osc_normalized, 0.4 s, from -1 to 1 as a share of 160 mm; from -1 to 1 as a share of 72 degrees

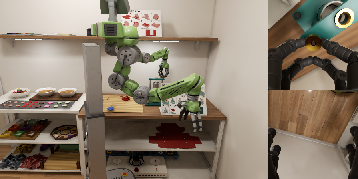R 378 -422 1014, 0 0 -100, 0 100 0, 126, tips 18 -74 147, 18 74 147, -18 74 147, -18 -74 147. L 657 462 1073, 0 1 -100, -56 83 1, 21, tips 18 18 145, 18 -18 146, -18 -5 141, -18 5 141. Base. Camera -233 -1230 1522, 31 90 -30, 95 -32 1

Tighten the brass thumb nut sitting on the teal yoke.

[0.000, 0.000, 0.000, 0.000, 0.000, 0.000, -1.00, 0.000, 0.000, 0.000, 0.000, 0.000, 0.000, 0.000, 0.000, 0.000, 0.000, 0.000, 0.000, 0.008, -0.089, 0.000, 0.002, 0.008, -0.672, 0.91, 0.000, 0.000, 0.000, 0.000, 0.000, 0.000, 0.000, 0.000, 0.000, 0.000, 0.000, 0.000, 0.000, 0.000, 0.000]
